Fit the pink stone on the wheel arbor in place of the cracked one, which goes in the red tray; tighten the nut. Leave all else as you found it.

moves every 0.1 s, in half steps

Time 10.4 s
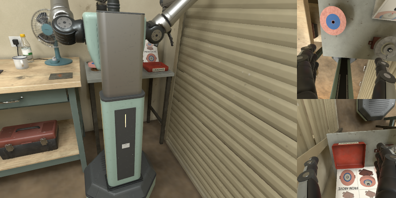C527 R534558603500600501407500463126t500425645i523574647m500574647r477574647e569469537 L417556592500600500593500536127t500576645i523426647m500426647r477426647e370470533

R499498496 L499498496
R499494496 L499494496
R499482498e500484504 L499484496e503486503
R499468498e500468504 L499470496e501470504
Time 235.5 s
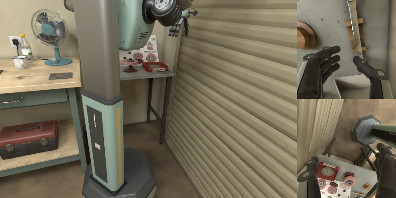C527 R550528527500600500431500427126t500425645i523574647m500574647r477574647e581436460 L397600642502600496490505599028t500524645i523478646m500478646r477478646e365497586

L453508521499458503500
L460506518501468502500
L468504513501478502500
L478500509501486502500
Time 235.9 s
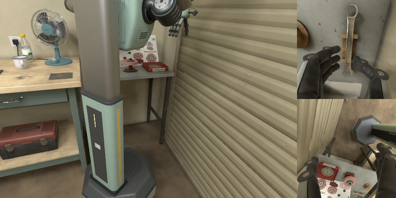C527 R550528527500600500431500427126t500425645i523574647m500574647r477574647e581436460 L389602647502600495469505595028t500524645i523478646m500478646r477478646e366498586

L491498504501492502500
L497496499
hold
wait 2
L501498497
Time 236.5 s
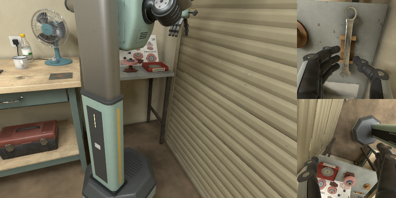C527 R550528527500600500431500427126t500425645i523574647m500574647r477574647e581436460 L388602647501600496466505594028t500524645i523478646m500478646r477478646e366498587

hold
L503498497
hold
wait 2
L501514497
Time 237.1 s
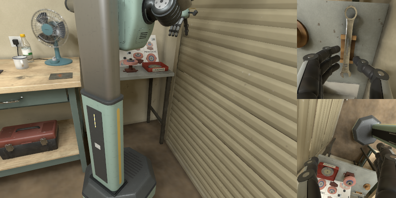C527 R550528527500600500431500427126t500425645i523574647m500574647r477574647e581436460 L388602647501600496466505594028t500524645i523478646m500478646r477478646e366498587

L503530497
L503536497
L502536499502500499500
L501528497
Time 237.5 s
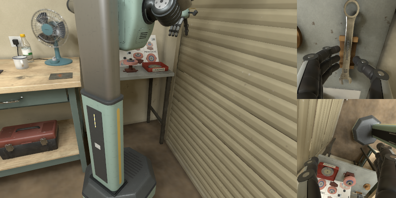C527 R550528527500600500431500427126t500425645i523574647m500574647r477574647e581436460 L389609647501600495466505594028t500524645i523478646m500478646r477478646e369500589

L500520496
hold
L501500497
hold
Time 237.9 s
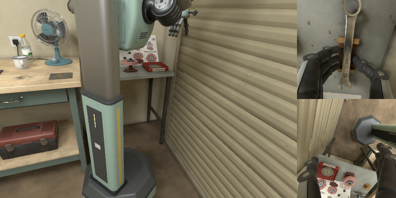C527 R550528527500600500431500427126t500425645i523574647m500574647r477574647e581436460 L389613647502600496466504594028t500524645i523478646m500478646r477478646e370501589

Lt500496500i500503500m500503500r500503500
Lt500495500i500505500m500505500r500505500
Lt500495500
Lt500495500i500505500m500505500r500505500
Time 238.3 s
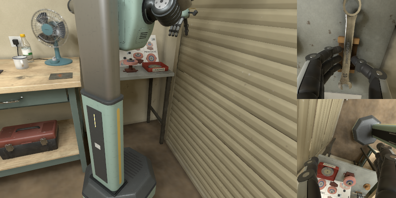C527 R550528527500600500431500427126t500425645i523574647m500574647r477574647e581436460 L389613647502600496466504594020t500520645i523482646m500482646r477482647e370501589

Lt500495500i500505500m500505500r500505500
Lt500498500i500502500m500501500r500502500
Lt500492497i500503499m500503499r500503499
Lt500483492i500507497m500507497r500507497
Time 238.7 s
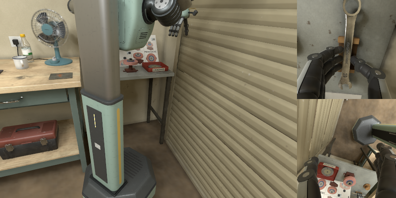C527 R550528527500600500431500427126t500425645i523574647m500574647r477574647e581436460 L389613647502600496466504594015t500517645i523485647m500484647r477484647e370501589

Lt500481491i500508496m500509496r500509496
Lt500484493i500508497
Lt500483493i500509497m500510497r500510497
Lt500482492i500510497
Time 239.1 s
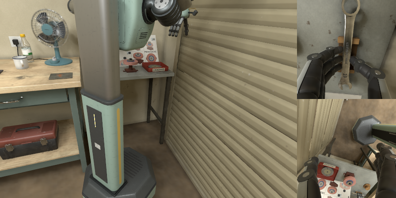C527 R550528527500600500431500427126t500425645i523574647m500574647r477574647e581436460 L389613647502600496466504594013t500515644i523485646m500485646r477485646e370501589

Lm500511496r500511496
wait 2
L499496498
Lt500483493m500510497r500510497
Lt500484493i500509497
hold
Lr500509496
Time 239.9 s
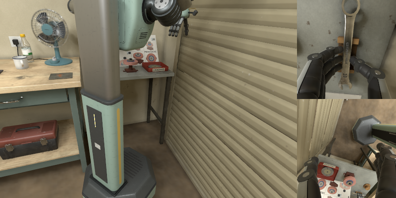C527 R550528527500600500431500427126t500425645i523574647m500574647r477574647e581436460 L389613647502600496466504594013t500515644i523485646m500485647r477485647e370501589

Lt500488495i500507497m500507497r500507497
Lt500496498i500502499m500502499r500502499
Lt500501500i500499500m500499500r500500501
Lr500499500
Li500499500m500499500
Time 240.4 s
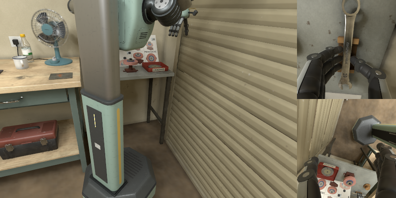C527 R550528527500600500431500427126t500425645i523574647m500574647r477574647e581436460 L389613647502600496466504594017t500517645i523484647m500484647r477483647e370501589

L500496496t500501500i500499500m500499500r500499500
Lt500503500i500497500m500497500r500497500
hold
hold
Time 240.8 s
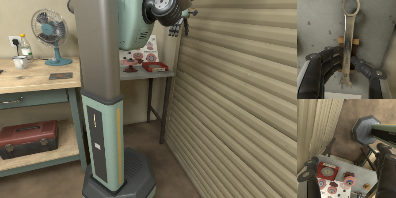C527 R550528527500600500431500427126t500425645i523574647m500574647r477574647e581436460 L389613647502600496466504594021t500520645i523481647m500481647r477481647e369501589

hold
Lt500501500m500499500
Lt500501500
L499498498
Lt500501500
L501498497
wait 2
L501498497
L501500497t500499500i500502500m500502500r500502500
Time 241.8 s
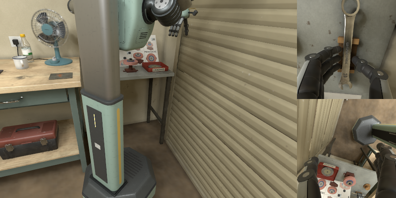C527 R550528527500600500431500427126t500425645i523574647m500574647r477574647e581436460 L389613647502600496466504594024t500522645i523481647m500480647r477480647e370501589

Lt500495500i500505500m500506500r500506500
hold
Lt500495500i500505500m500505500r500505500
Lt500499500i500501500m500501500r500501500
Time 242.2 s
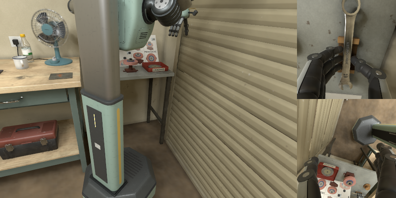C527 R550528527500600500431500427126t500425645i523574647m500574647r477574647e581436460 L389613647502600496466504594016t500518645i523485647m500485647r477485647e370501589

Lt500492497i500504498m500505498r500505498
Lt500484493i500508497m500509496r500509496
Lt500483492i500509496m500509496r500510496
Lt500483493i500509497m500509497
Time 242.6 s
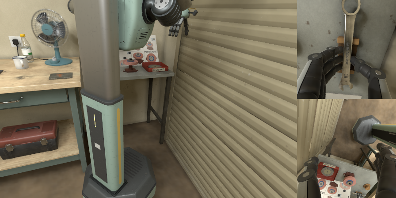C527 R550528527500600500431500427126t500425645i523574647m500574647r477574647e581436460 L389613647502600496466504594013t500516644i523486646m500486646r477486646e370501589

Lt500484493
hold
Lt500487495i500506498m500507498r500507498
Lt500496498i500502499m500502499r500502499
Lt500501500i500499500m500499500r500499500
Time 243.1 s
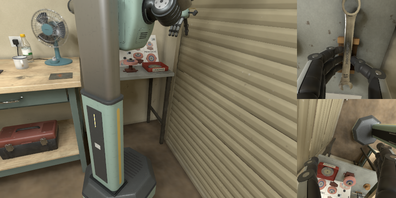C527 R550528527500600500431500427126t500425645i523574647m500574647r477574647e581436460 L389613647502600496466504594014t500517644i523485646m500486647r477486647e370501589

hold
Lt500501500i500499500m500499500r500499500
hold
Lt500503500i500497500m500497500r500497500
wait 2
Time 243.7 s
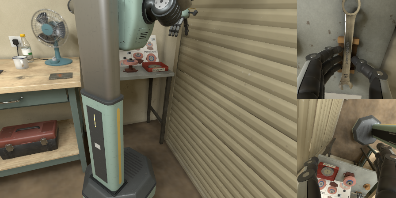C527 R550528527500600500431500427126t500425645i523574647m500574647r477574647e581436460 L389613647502600496466504594022t500521645i523482647m500482647r477482647e370501589

Lm500498500r500498500
L499496496i500499500
L499492496i500499500
L501488497
L502494499
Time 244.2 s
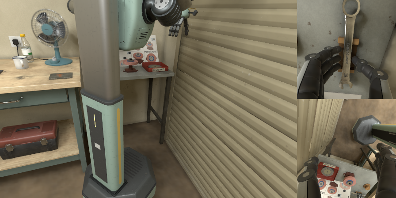C527 R550528527500600500431500427126t500425645i523574647m500574647r477574647e581436460 L388612647502600496466504594024t500521645i523481647m500480647r477480647e369501589

L501502497
hold
L501500497
Lt500499500i500502500m500502500r500502500
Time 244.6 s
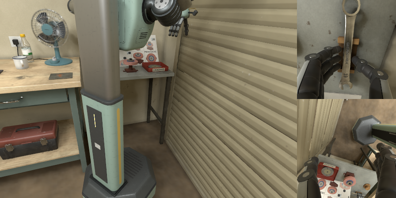C527 R550528527500600500431500427126t500425645i523574647m500574647r477574647e581436460 L389613647502600496466504594024t500521645i523480647m500480647r477480647e369501589

Lt500496500i500505500m500506500r500506500
hold
Lt500496500i500505500m500505500r500505500
Lt500498500r500501499
Lt500492497i500504498m500505498r500505498
Lt500484493i500507496m500509496r500509496
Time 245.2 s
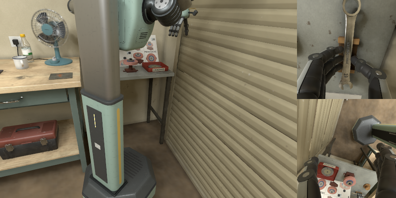C527 R550528527500600500431500427126t500425645i523574647m500574647r477574647e581436460 L389613647502600496466504594015t500518645i523486646m500486647r477486647e369501589

Lt500481491i500509496m500510495r500511496
Lt500482492i500508497m500509496r500510496
Lt500482492i500509497m500510496
Lt500481492m500511496r500511496
Li500510497
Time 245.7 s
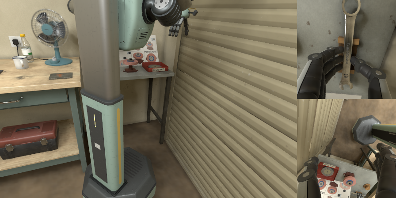C527 R550528527500600500431500427126t500425645i523574647m500574647r477574647e581436460 L389613647502600496466504594013t500517644i523486646m500486646r477486646e369501589

hold
L501492497
L501474497
L503456492
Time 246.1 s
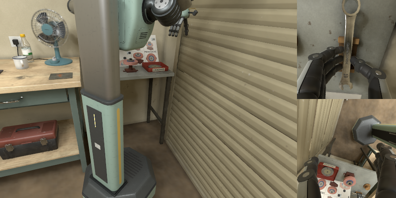C527 R550528527500600500431500427126t500425645i523574647m500574647r477574647e581436460 L389611647502600496466504594013t500517644i523486646m500486646r477486646e369501588

L518448469500498500500t500483492i500509496m500510496r500510496
L535448443500494500500
L546446427500490500500
L550448420500488500500
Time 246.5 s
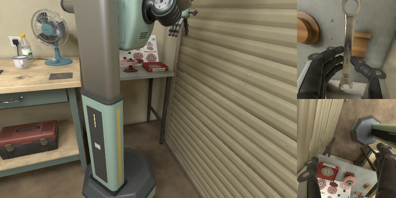C527 R550528527500600500431500427126t500425645i523574647m500574647r477574647e581436459 L394602639502600496463504593013t500517644i523486646m500486646r477486646e360499581

L553452418500486500500
L557454417497484499500
L556458419497484499500
L557462417500484500500
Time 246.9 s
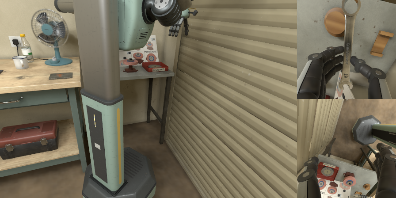C527 R550528527500600500431500427126t500425645i523574647m500574647r477574647e581436460 L407590620502600497452504588013t500517644i523486646m500486646r477486646e354499574

L559466416500482500500
L563468416497482499500
L566474417497482499500
L568480417497484499500
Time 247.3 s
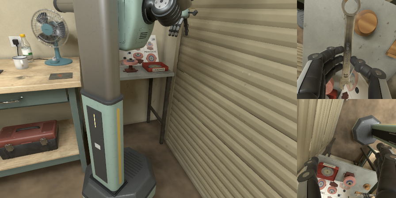C527 R550528527500600500431500427126t500425645i523574647m500574647r477574647e581436460 L420584602503600497441504580013t500517644i523486646m500486646r477486646e354499574

L569486420500484500500
L574490423500484500500
Re501500504 L577500430499486498500e561478560
L580508436497488499500
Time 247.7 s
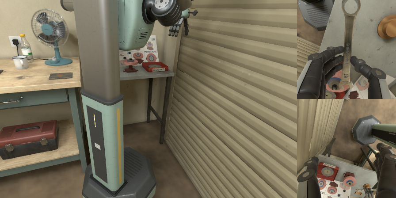C527 R550528527500600500431500427126t500425645i523574647m500574647r477574647e581436460 L436583585503600498432504573013t500517644i523486646m500486646r477486646e363496584

L572514460500490500500
L560522482500494500500
L539524500499496498500
L518520508
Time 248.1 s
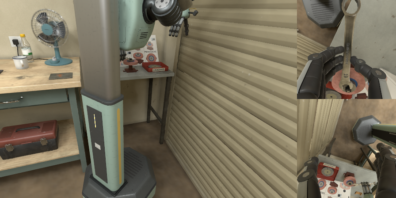C527 R551528527500600500431500427126t500425645i523574647m500574647r477574647e581436460 L448587580503600498428504570013t500517644i523486646m500486646r477486646e378494595

L504510505
L500502500
hold
hold
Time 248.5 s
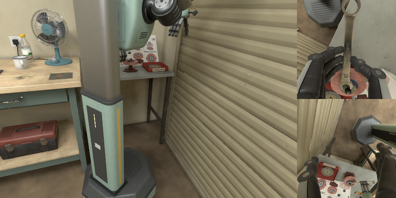C527 R550528527500600500431500427126t500425645i523574647m500574647r477574647e581436460 L449589581504600497428505569013t500517644i523486646m500486646r477486646e379495595

hold
hold
L499498498
hold
hold
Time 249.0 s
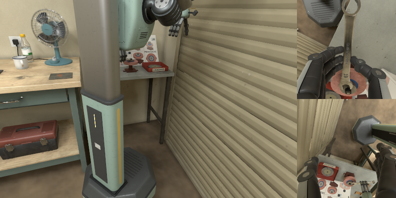C527 R551528527500600500431500427126t500425645i523574647m500574647r477574647e581436460 L450589582504600497428505569013t500517644i523486646m500486646r477486646e379495595

L500502500
L499506503500502500500
L500504504
L501502504
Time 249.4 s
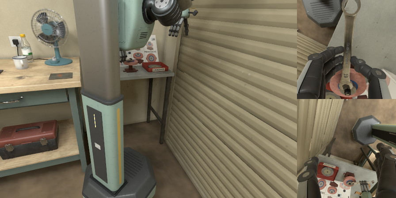C527 R551528527500600500431500427126t500425645i523574647m500574647r477574647e581436460 L450591583504600497429505570013t500517644i523486646m500486646r477486646e379496595

L503500503
L503498501
L500496500
hold
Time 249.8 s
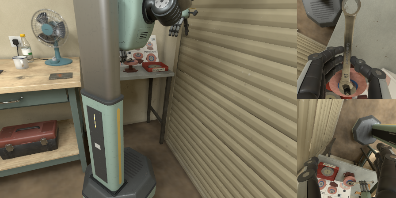C527 R551528527500600500431500427126t500425645i523574647m500574647r477574647e581436460 L450591583504600497429505570013t500517644i523486646m500486646r477486646e379496595

hold
hold
L502498499
L503498503
L503498503
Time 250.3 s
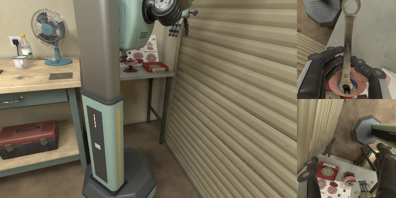C527 R551528527500600500431500427126t500425645i523574647m500574647r477574647e581436460 L450591584504600497429505570013t500517644i523486646m500486646r477486646e380496596

L503498503
L504496505
L504496505
L504498505
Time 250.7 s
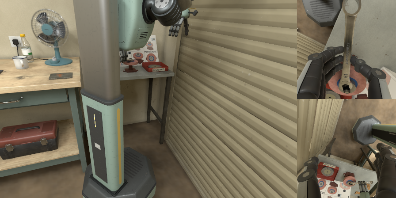C527 R551528527500600500431500427126t500425645i523574647m500574647r477574647e581436460 L451591585504600497429505570013t500517644i523486646m500486646r477486646e380496596

L504498505
L504498505
L504496505
L503496503
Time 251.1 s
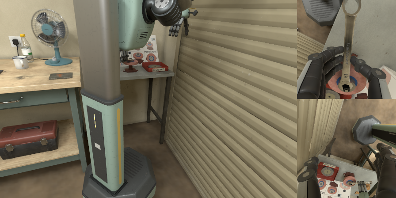C527 R551528527500600500431500427126t500425645i523574647m500574647r477574647e581436460 L452591587504600497429505570013t500517644i523486646m500486646r477486646e381496596

L503498503
L504498505
L504496505
L501496504
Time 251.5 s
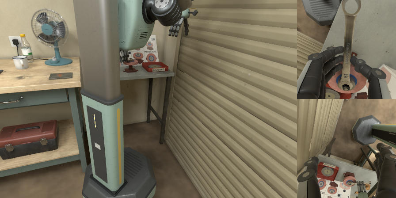C527 R551528527500600500431500427126t500425645i523574647m500574647r477574647e581436460 L453591588504600497429505570013t500517644i523486646m500486646r477486646e382495597

L500498500
hold
hold
L491496506501514502500
L484496513501530502500
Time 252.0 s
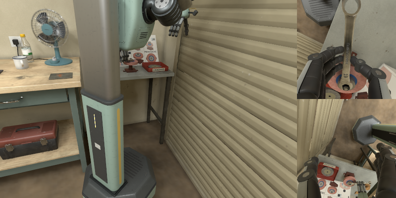C527 R551528527500600500431500427126t500425645i523574647m500574647r477574647e581436460 L452591589503600497432504573013t500517644i523486646m500486646r477486646e382495597

L481498518500532500500
L483498517500528500500t500482492i500510497m500512496
L489498511500518500500
Lt500482492i500512496m500513495r500511496
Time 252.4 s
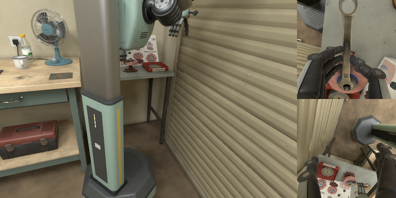C527 R551528526500600500431500427126t500425645i523574647m500574647r477574647e581436460 L450591592503600496448505585013t500516644i523484647m500485647r477486646e379496595

hold
Lt500484493i500513495
L494498502
L491498510500512500500e497492499
L486498519500526500500
